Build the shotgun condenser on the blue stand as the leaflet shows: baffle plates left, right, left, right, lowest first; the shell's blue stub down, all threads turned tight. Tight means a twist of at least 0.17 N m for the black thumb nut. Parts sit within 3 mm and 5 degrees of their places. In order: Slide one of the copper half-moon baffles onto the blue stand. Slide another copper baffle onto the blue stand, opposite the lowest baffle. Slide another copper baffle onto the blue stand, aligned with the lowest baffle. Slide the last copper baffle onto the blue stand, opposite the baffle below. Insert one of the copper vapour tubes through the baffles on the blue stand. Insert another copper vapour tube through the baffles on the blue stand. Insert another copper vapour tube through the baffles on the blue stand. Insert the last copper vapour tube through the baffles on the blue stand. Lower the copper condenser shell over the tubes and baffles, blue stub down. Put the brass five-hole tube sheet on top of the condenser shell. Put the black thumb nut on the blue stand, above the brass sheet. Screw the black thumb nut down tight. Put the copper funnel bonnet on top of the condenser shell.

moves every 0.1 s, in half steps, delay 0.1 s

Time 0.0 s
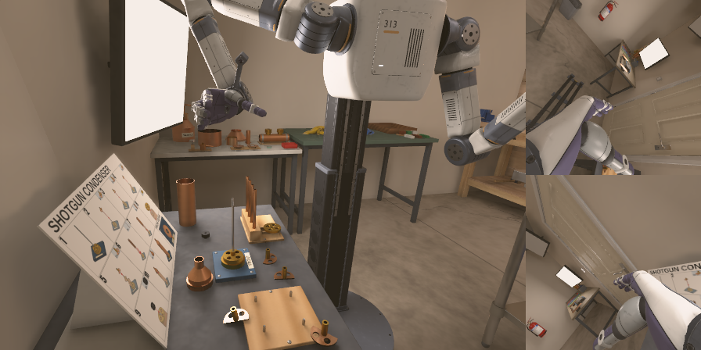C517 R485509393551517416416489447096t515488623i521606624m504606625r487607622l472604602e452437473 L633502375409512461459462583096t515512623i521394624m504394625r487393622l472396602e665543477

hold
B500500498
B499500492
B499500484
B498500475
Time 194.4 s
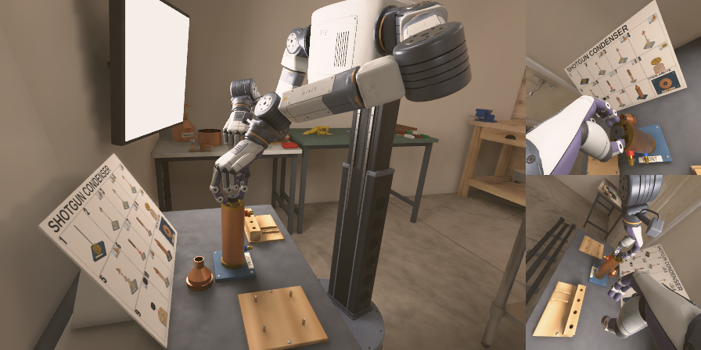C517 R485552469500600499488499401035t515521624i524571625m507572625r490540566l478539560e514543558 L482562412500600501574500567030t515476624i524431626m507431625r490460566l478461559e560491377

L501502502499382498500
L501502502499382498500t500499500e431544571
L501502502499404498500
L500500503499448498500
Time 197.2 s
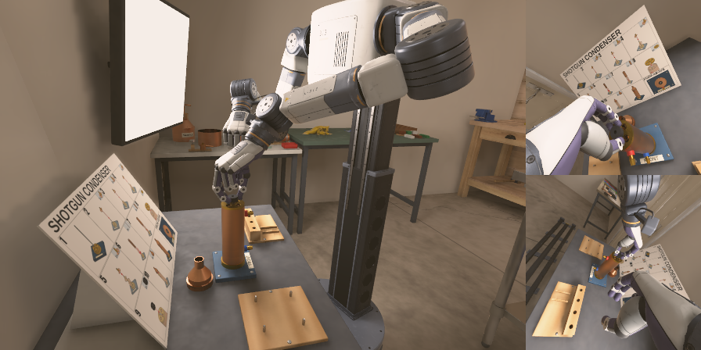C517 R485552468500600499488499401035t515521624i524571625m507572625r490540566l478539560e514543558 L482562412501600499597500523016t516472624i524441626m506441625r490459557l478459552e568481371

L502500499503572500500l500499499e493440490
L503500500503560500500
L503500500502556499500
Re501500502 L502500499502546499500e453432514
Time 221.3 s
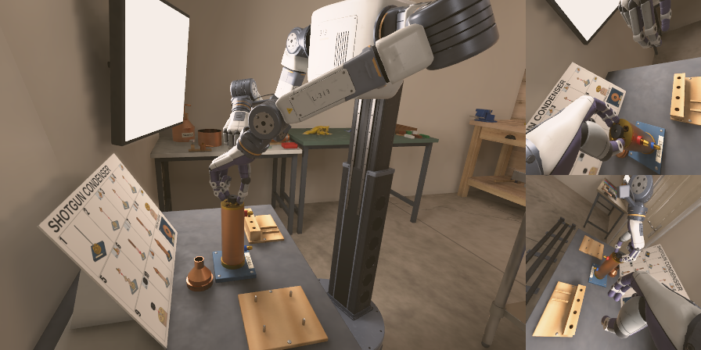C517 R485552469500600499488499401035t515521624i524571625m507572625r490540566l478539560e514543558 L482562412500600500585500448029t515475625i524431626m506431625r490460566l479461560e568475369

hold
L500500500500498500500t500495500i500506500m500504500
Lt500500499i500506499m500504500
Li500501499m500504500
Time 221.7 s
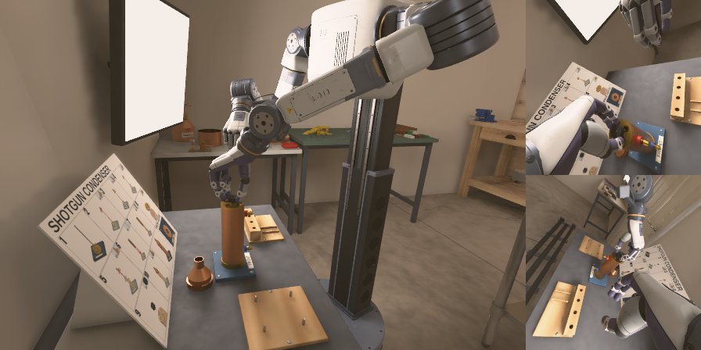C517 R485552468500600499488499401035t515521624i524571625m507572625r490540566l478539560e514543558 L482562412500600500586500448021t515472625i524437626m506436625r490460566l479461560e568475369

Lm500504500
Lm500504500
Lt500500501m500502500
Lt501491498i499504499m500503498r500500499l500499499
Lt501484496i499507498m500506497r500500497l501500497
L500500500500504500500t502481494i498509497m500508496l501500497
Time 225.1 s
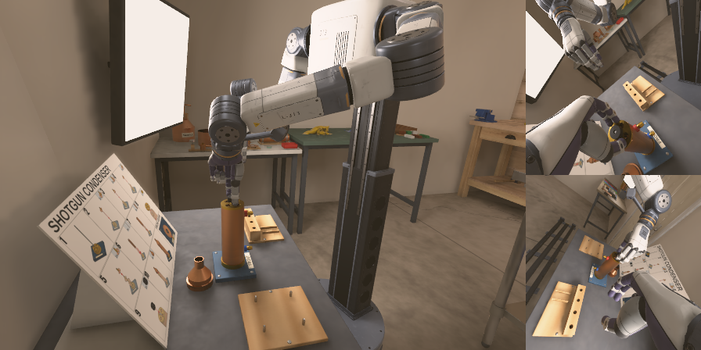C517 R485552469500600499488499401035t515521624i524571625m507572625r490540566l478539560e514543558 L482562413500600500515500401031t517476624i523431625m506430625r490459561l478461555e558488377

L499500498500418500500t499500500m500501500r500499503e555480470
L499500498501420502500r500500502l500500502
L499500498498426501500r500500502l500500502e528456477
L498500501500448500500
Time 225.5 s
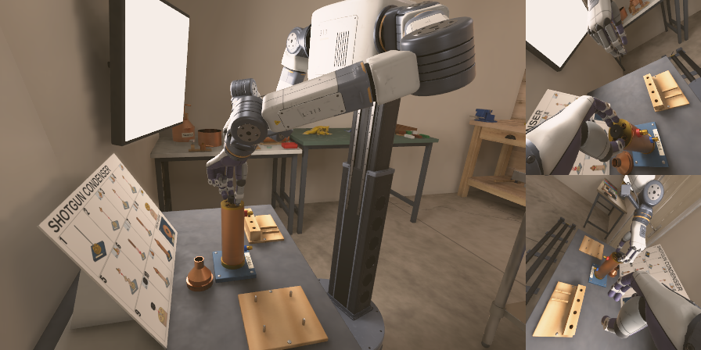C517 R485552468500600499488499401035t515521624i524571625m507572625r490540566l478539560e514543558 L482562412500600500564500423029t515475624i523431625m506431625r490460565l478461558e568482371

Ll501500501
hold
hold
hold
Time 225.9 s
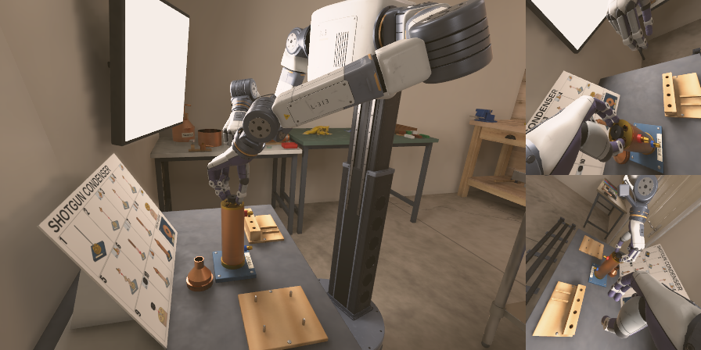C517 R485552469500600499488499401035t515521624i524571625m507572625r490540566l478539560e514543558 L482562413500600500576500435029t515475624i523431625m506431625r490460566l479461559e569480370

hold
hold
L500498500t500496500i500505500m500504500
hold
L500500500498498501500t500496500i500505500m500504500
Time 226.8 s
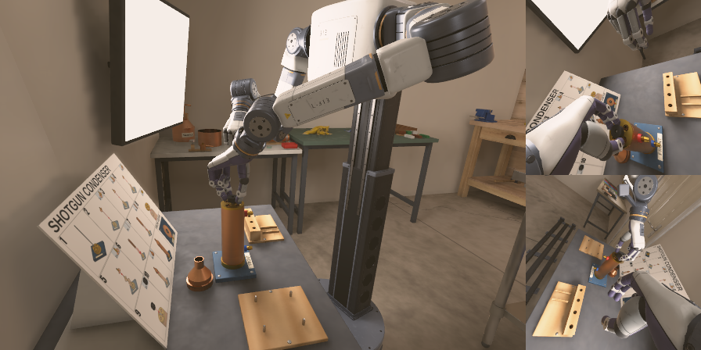C517 R485552469500600499488499401035t515521624i524571625m507572625r490540566l478539560e514543558 L482562412500600500576500436021t515474624i524437626m506438625r490460566l479461559e569480370

Lt500494499i499505499m500502499
Lt501484496i499510498m500506497r500500497l500500498
hold
L503500500500504500500t501484496i498510497m500507497r500500497l501500497
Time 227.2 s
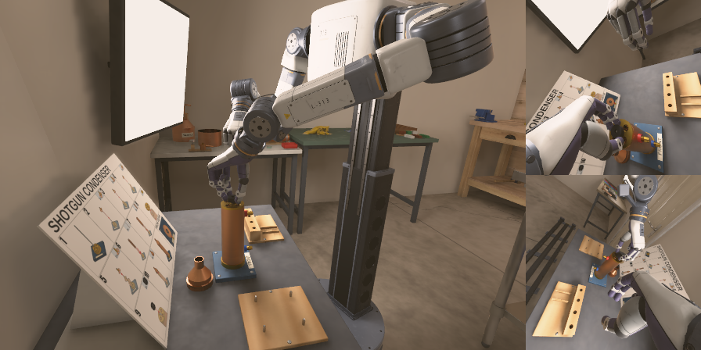C517 R485552469500600499488499401035t515521624i524571625m507572625r490540566l478539560e514543558 L482562412500600500576500436018t515471624i524438626m506439625r490460565l479461558e569480370

L503500500500530500500t502481494i498512496m499508496r500500497e498524507
L503500500499558498500t502479493i498513495m499510495r500500497l501499498
L504500502500580500500t502476491i497515494m499511495r500500497l500500498
L504500502500588500500t501474490i496517493m500512494r500500497l500500498
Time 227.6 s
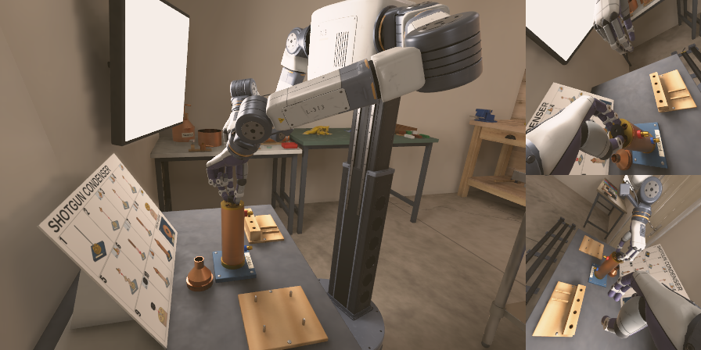C517 R485552469500600499488499401035t515521624i524571625m507572625r490540566l478539560e514543558 L482562412500600499557499418016t517470624i525438626m505440624r490460561l479460555e567484371

L504500502502570499500t500474489i497518493l500500498
L504498502502536499500t497474490r500499497l500499498
L507498502t494474490m500509496
hold
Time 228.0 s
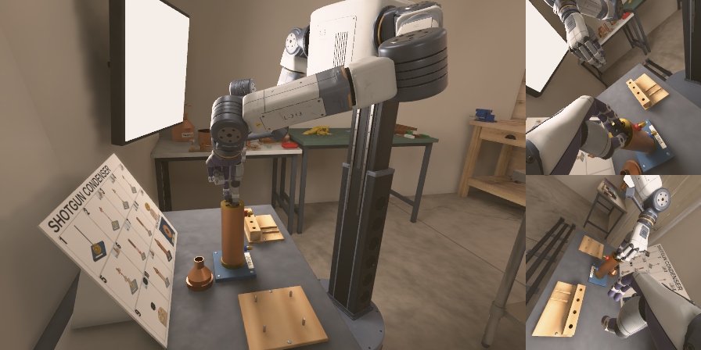C517 R484552469500600499488499401035t515521624i524571625m507572625r490540566l478539560e514543558 L482562412500600500521500402014t523469623i525438626m505442624r490459557l479460552e560488376

Lt492475490r499499499l500499499
Lt496483494i497513496m501507497r500499499
Lt499495499i499504499m501503499r501500500
Lt501501500i500498500m500499500r500501501l500501501
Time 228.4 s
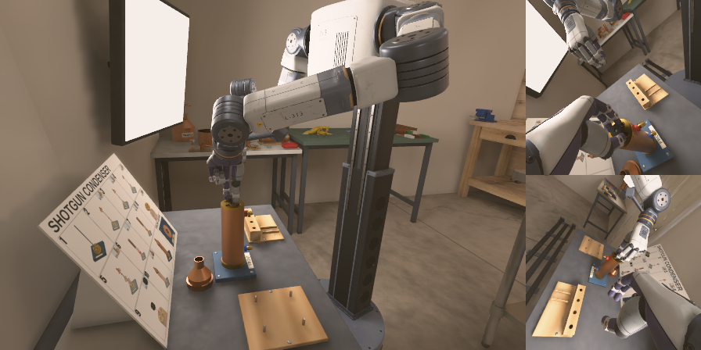C517 R484552468500600499488499401035t515521624i524571625m507572625r490540566l478539560e514543558 L482562412500600500521500402014t522469624i526438626m504441625r491458557l478459551e560488376

Lt500503500i500496500m500497500
Lt499505500i500493500m500493500
Lt496509500i499492500m501489500r500500503l501501504
Lt494506501m501489500r500500504l501501503
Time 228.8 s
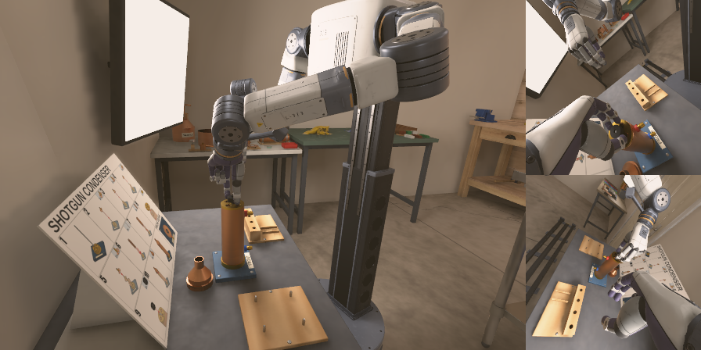C517 R485552469500600499488499401035t515521624i524571625m507572625r490540566l478539560e514543558 L483562413500600500521500402027t521475624i525431626m505434625r490459558l478460553e560488376

Lt495503500i499498499m502495500
Lt497500500r500499504l500500502
Lt498499500i499500500
Lr500500502l500500502
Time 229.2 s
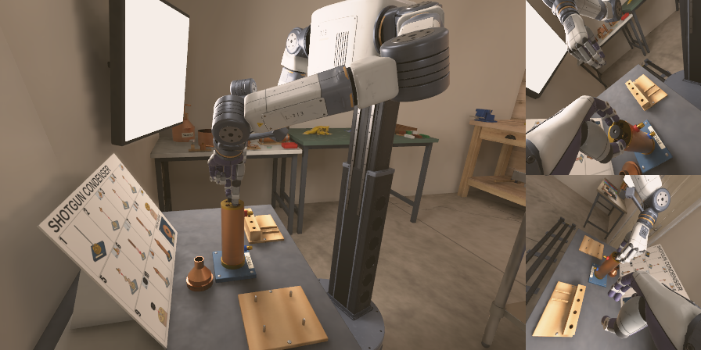C517 R485552469500600499488499401035t515521624i524571625m507572625r490540566l478539560e514543558 L482562413500600500521500402034t516478624i524429625m506429625r490459563l479461557e560488376

Lr500500502l500500502
Lm500500501
Lr500501501l500500502
Lr500501501
hold
R494508495498506494500 L500484500
R484522485492516486500e527508485 L500458500t500501500i500499500m500499500
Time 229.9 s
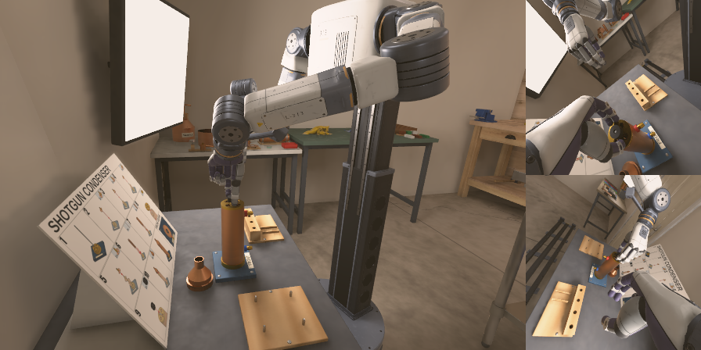C517 R485552468500600499488499401035t515521624i524571625m507572625r490540566l478539560e515543558 L482562413500600500521500402033t515477624i524429625m507429626r490460566l478461560e560488376

R472538476485526476500e542512476 L494448492500492497500t500502500i500498500m500498500
R465550469480532470500 L487456482504478492500
R461558464478536467500 L477474469507462485500
R458560464478538467500 L469490461509450481500e491492502
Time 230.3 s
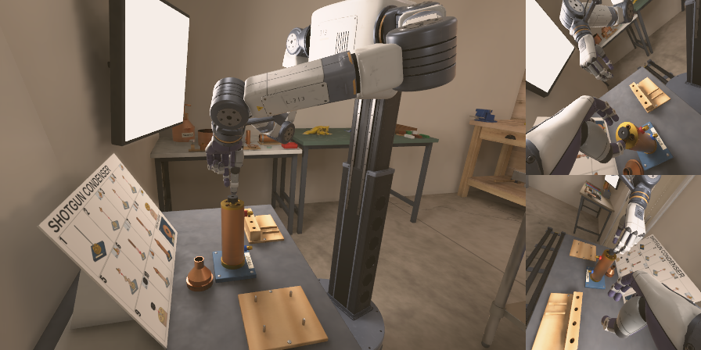C517 R479560463517598487469493405035t515521624i524571625m507572625r490540566l478539560e523546552 L481553411503600502531501405037t515479624i524427626m507427626r490460566l478461560e560483374

R458560464478540467500 L469504461511444482500e496496501
R459558465478540467500 L473512463514442485500e504504499
R462560466477538465500 L478522467516442488500
R463560463477538465500 L484534472521442492500
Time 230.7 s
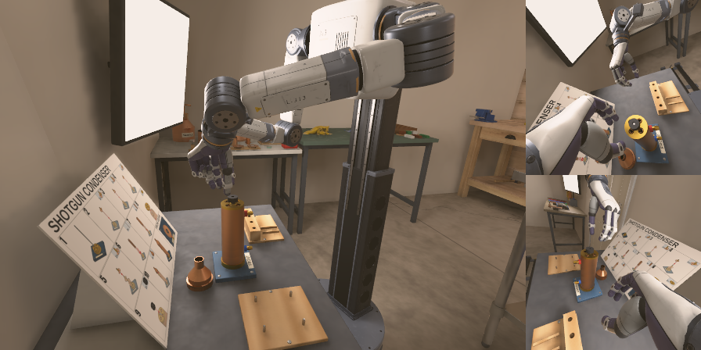C517 R471572454534587465442490419035t515521624i524571625m507572625r490540566l478539560e529547544 L475553403513598514566503425037t515479624i524427626m507427626r490460566l478461560e560484374

R463558463478538467500 L491544477524442495500
R464556465479538468500 L493548480524444499500
R470550470483532473500 L493552480524444499500e533536501
R478538477487524480500 L493552483524442499500
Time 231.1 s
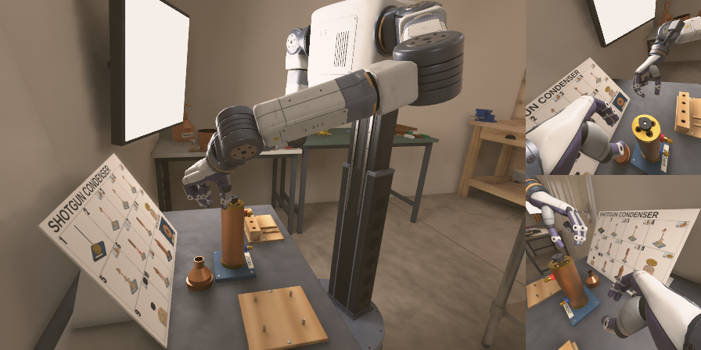C517 R464584446541571442421496439035t515521624i524571625m507572625r490540566l478539560e530546535 L473562399506593535590510458037t515479624i524427626m507427626r490460566l478461560e567492375

R486522488492516486500 L494550485524442499500
R493510498 L497550485524444499500
L495550484524444499500
L495552486524442499500
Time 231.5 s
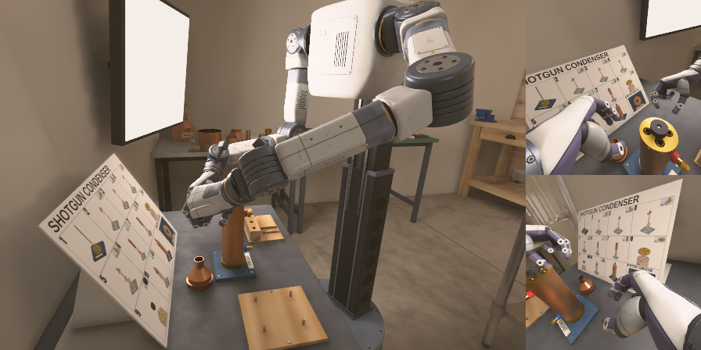C517 R462588444541564435415500447035t515521624i524571625m507572625r490540566l478539560e530546532 L471572396489586551599513500037t515479624i524427626m507427626r490460566l478461560e573501376

L495552486524442499500
L495552486524444499500
L495550486524446499500
L497548490524446499500
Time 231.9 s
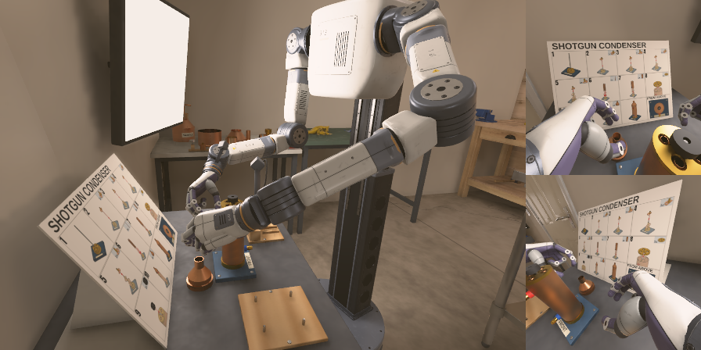C517 R462587444541564435415500447035t515521624i524571625m507572625r490540566l478539560e530546532 L469582394470577556593509537037t515479624i524427626m507427626r490460566l478461560e577507379

L497540492519454499500
L495530494514466499500
L496518495508480501500
hold
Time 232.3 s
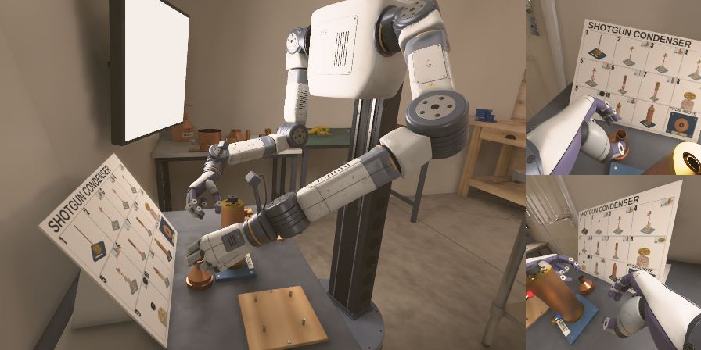C517 R462587444541564435415500447035t515521624i524571625m507572625r490540566l478539560e530546532 L467589392453569554576501565037t515479624i524427626m507427626r490460566l478461560e578513383

L500502500500498500500
hold
hold
hold
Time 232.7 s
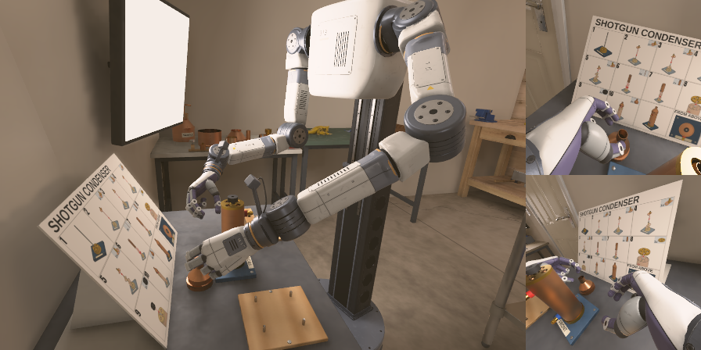C517 R462587444541564435415500447035t515521624i524571625m507572625r490540566l478539560e530546532 L467591391450568553573500568037t515479624i524427626m507427626r490460566l478461560e578515384

L500502503
L495512506
L490526513
L487530517
R499500498 L491528514
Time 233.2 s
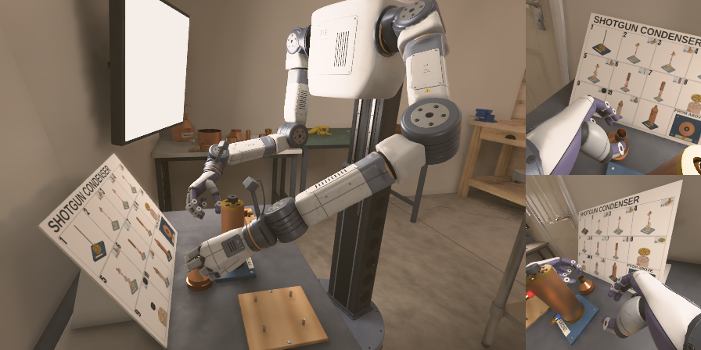C517 R462587444541564435415500447035t515521624i524571625m507572625r490540566l478539560e530546532 L466593393450568553573500568037t515479624i524427626m507427626r490460566l478461560e577517387

L495516506
hold
hold
Lt500495500i500505500m500506500
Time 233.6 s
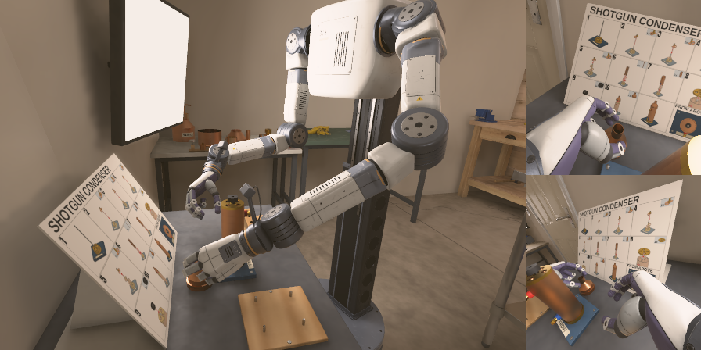C517 R462587443541564435415500447035t515521624i524571625m507572625r490540566l478539560e530546532 L465597395450568553573500568037t515479624i524427626m507427626r490460566l478461560e576521391

hold
Lt500495500i500506500m500506500
Lt500496500i500506500m500506500
Lt500496500i500506500m500506500
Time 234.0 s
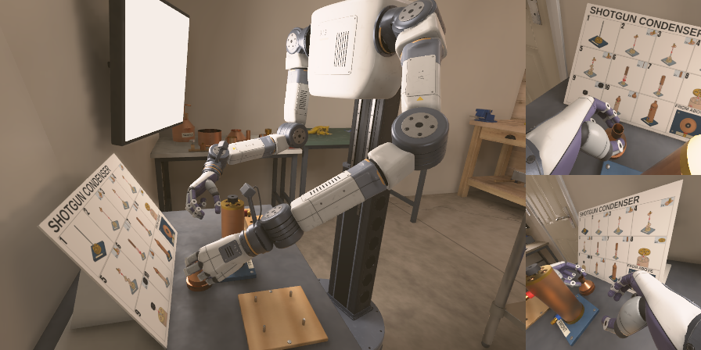C517 R462587443541564435415500447035t515521624i524571625m507572625r490540566l478539560e530546532 L465597395450568553573500568024t515473624i524434626m507434626r490460566l478461560e576521391

Lt500496500i500506500m500506500
Lt500496500i500506500m500506500
Lt500499500i500501500m500502499
Lt500491497i499503498m499504497r500500499l501500499
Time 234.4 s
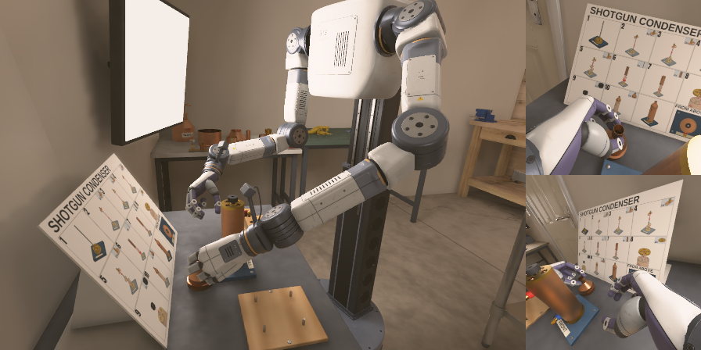C517 R462587443541564435415500447035t515521624i524571625m507572625r490540566l478539560e530546532 L465597394450568553573500568018t515472625i524439626m507439626r490460566l478461560e576521391

Lt501483495i499506497m499507496r500500497l501500497
Lt502479493i498509497m499509496
Lr500500497l501500497
Li498510497m500510496r500500497
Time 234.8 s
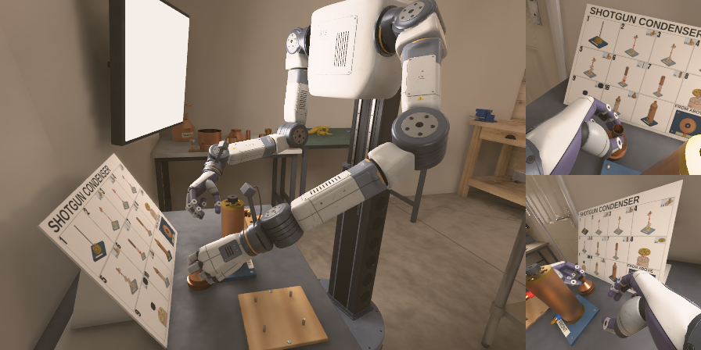C517 R462587443541564435415500447035t515521624i524571625m507572625r490540566l478539560e530546532 L465597395450568553573501568016t515470624i523439625m506439625r490460563l479461556e576521391

Ll500500498
Lr500500497l500500498
hold
L497488500r500500497l500499498
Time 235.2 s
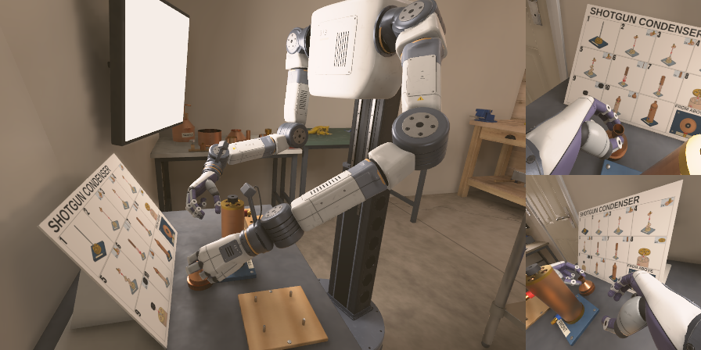C517 R462587443541564435415500447035t515521624i524571625m507572625r490540566l478539560e530546532 L465597394450568553573501568016t515470624i523439625m507439625r491460560l479461554e576521391

L496466501
L497442500
L501428502m499508497r499499499l500499499
L505414504500498500500
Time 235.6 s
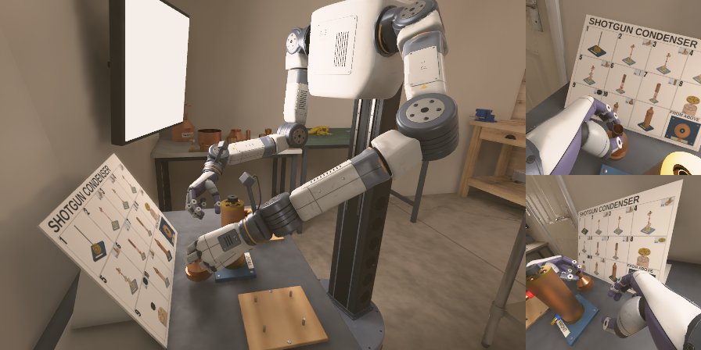C517 R462587443541564435415500447035t515521624i524571625m507572625r490540566l478539560e530546532 L465587395450568553573501568015t515470624i523439625m507440625r490460558l479460552e575510381

L508400507e478376437
L509394508502496499500t501481494r500499499l500499499e477368445
L508392507e478372459
L509394508502498499500
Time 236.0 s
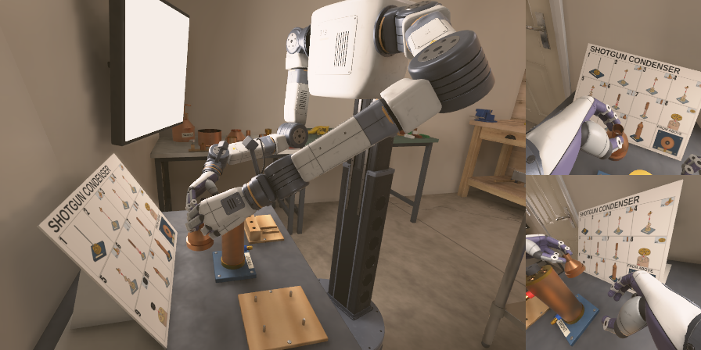C517 R462588443541564435415500447035t515521624i524571625m507572625r490540566l478539560e530546532 L466566396449568552571500570015t515469624i523439625m507440625r490459556l478458551e571484370

L508392507500498500500r500498499
L517400517500496500500e498392487
Re499500498 L533414531500496500500e490388497
L549444546500496500500e496416501
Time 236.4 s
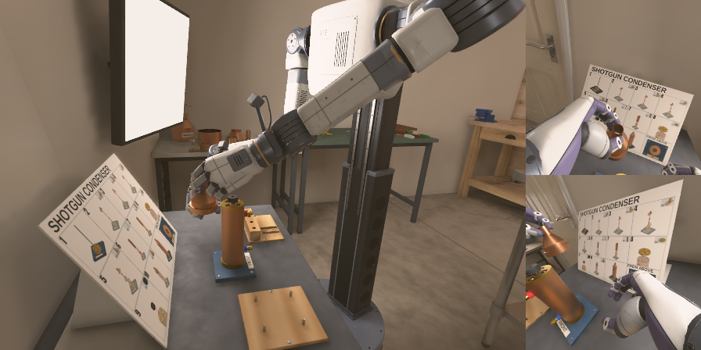C517 R462587443541564435415500447035t515521624i524571625m507572625r490540566l478539560e530546532 L470545399447568550569500573015t515469624i523439625m507440625r490457556l478458551e571462367

L560484558
L560512555500498500500
R502500499 L548518542
L529512526500500500500
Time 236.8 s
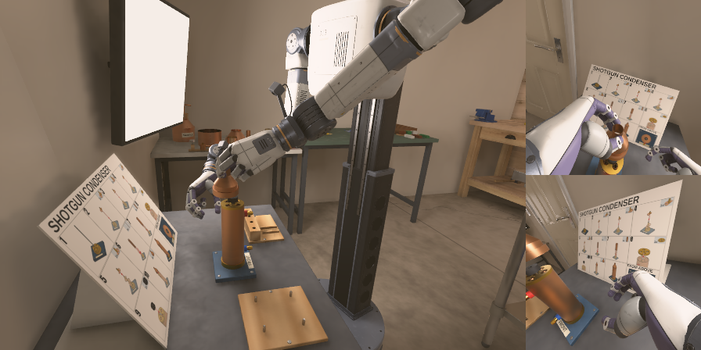C517 R462587443541564435415500447035t515521624i524571625m507572625r490540566l478539560e530546532 L482545410446568549567501574015t515469624i523439625m507440625r490457556l478458551e573459367

L511506512
hold
hold
hold
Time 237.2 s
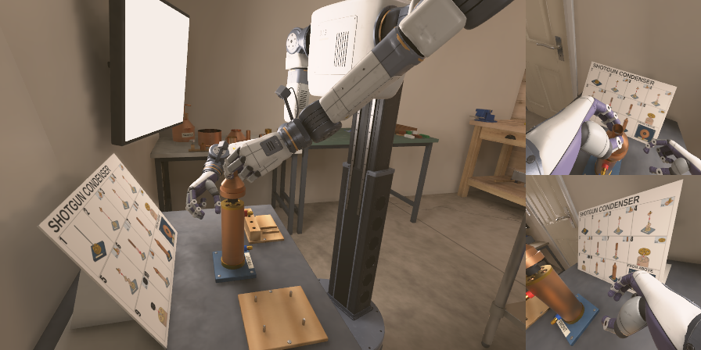C517 R462587443541564435415500447035t515521624i524571625m507572625r490540566l478539560e530546532 L483546411446568549567500574015t515469624i523439625m507440625r490457556l478458551e573460367

hold
L498504501490500497500e476488508
L497512502482500496500e443470520
L496522505e455492516
L497528502494500499500e488524504
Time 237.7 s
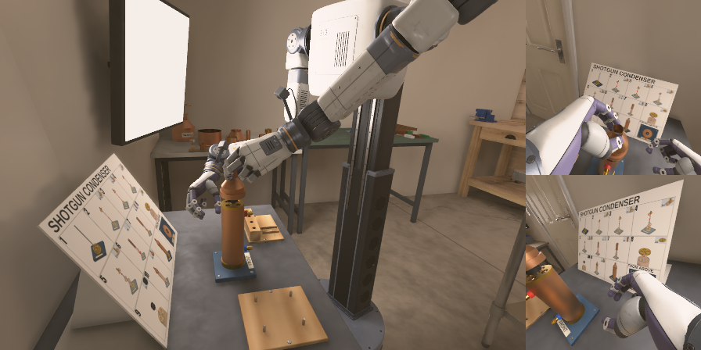C517 R462587443541564435415500447035t515521624i524571625m507572625r490540566l478539560e530546532 L483547411447573544568505574015t515469624i523439625m507440625r490457556l478458551e566457369

L502522499e505526496
Le500508500
L502500499500500500500
hold
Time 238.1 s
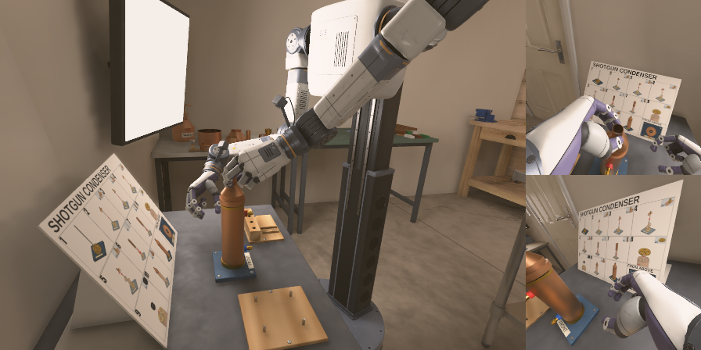C517 R462587443541564435415500447035t515521624i524571625m507572625r490540566l478539560e530546532 L483551411447573543567505574015t515469624i523439625m507440625r490457556l478458551e566460369

hold
hold
hold
hold
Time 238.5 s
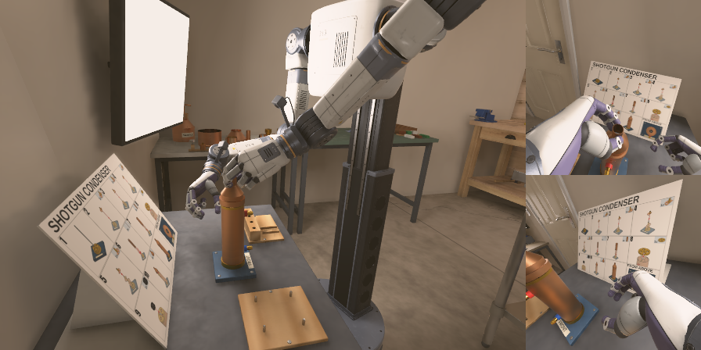C517 R462587443541564435415500447035t515521624i524571625m507572625r490540566l478539560e530546532 L483551411447574543567505574015t515469624i523439625m507440625r490457556l478458551e566460369

hold
L500498500
hold
hold
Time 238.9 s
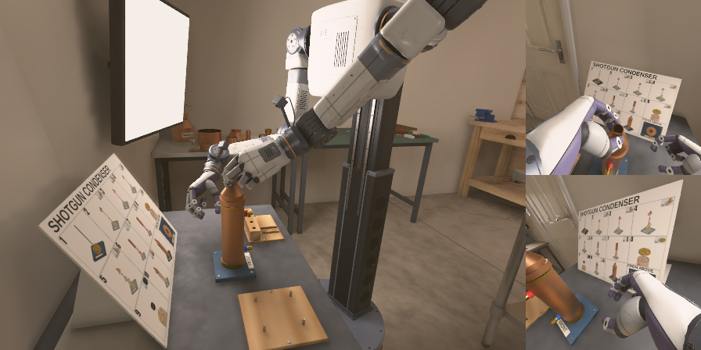C517 R462587443541564435415500447035t515521624i524571625m507572625r490540566l478539560e530546532 L483551411447573543567505574015t515469624i523439625m507440625r490457556l478458551e566460369

hold
L500504500e508512497
L500510500e509516496
L500514500e512522496
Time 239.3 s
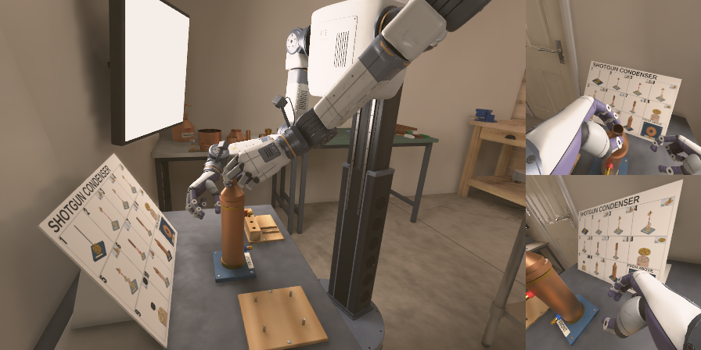C517 R462587443541564435415500447035t515521624i524571625m507572625r490540566l478539560e530546532 L483552411447573543567505574015t515469624i523439625m507440625r490457556l478458551e567462368

L500514500t503481494e510524497
L502512499e510520497
L502514499e510520497
L500508500e504512499
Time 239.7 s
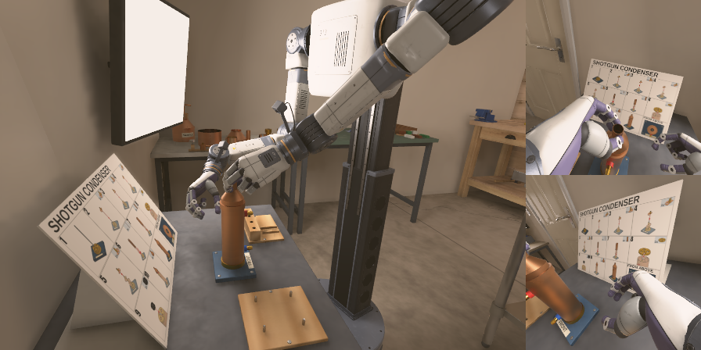C517 R462587443541564435415500447035t515521624i524571625m507572625r490540566l478539560e530546532 L483555411447574543567505574015t515469624i523439625m507440625r490457556l478458551e569466368

Le500502500
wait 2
L500502500t501490497i500505498m499504498
Lt499500500i500501500m500501500
Lt500502500i500498500m500498500
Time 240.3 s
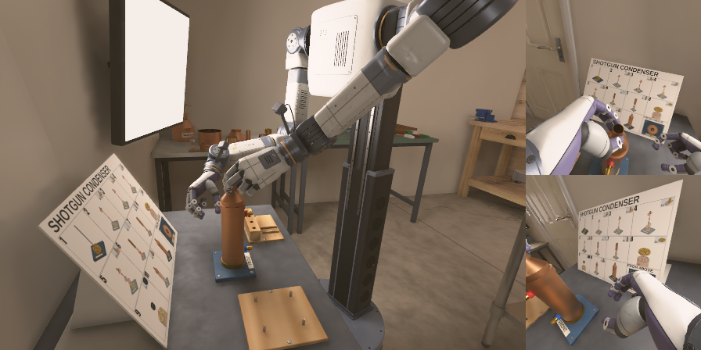C517 R462587443541564435415500447035t515521624i524571625m507572625r490540566l478539560e530545532 L483555411447573543567506574017t516471624i524438626m506440625r490457556l478458551e569467368

Lt500504500i499496500m500496500
Lt500510500i500489500m500487500r500501502l500501501
Li500490500r500503503l500500503
Lt500505500i500494500r500502506l500501503
Lm500498500r500501504l501502506
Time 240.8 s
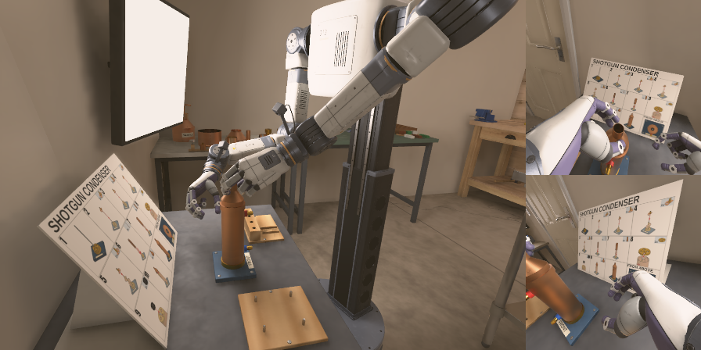C517 R462587443541564435415500447035t515521624i524571625m507572625r490540566l478539560e530545532 L483555411447573543567505574038t515480624i523427626m507427626r490459558l478459553e569467368

Lt500499500
Lr500500502l500500503
Lr500500502l500500502
Lr500500502
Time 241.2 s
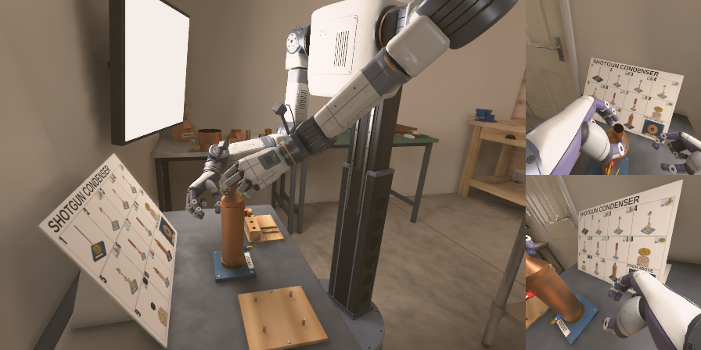C517 R462587443541564435415500447035t515521624i524571625m507572625r490540566l478539560e530545532 L483555411447573543567505574038t515479624i523427626m507427626r490460564l478461559e569467368

Lr500500502
Lr500500502
Lr500500502
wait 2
L511482492e524492492
L520464483499500498500
L529452476e545458487
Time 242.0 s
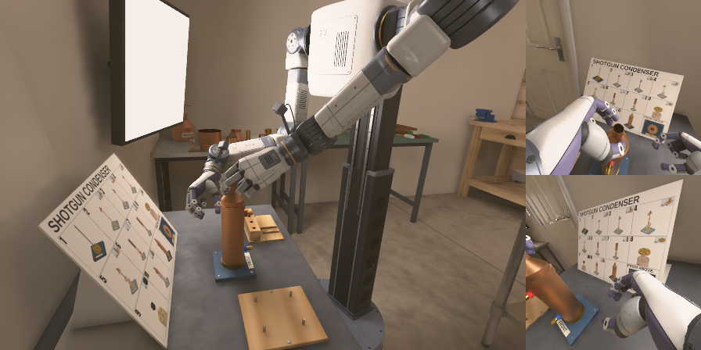C517 R462588443541564435415500447035t515521624i524571625m507572625r490540566l478539560e531546532 L484553410447574543567505574038t515479624i523427626m507427626r490460566l478461559e573465367

L534452472e549450489
L544458465e570462488
L551466458e592482490
L557468453e607490493
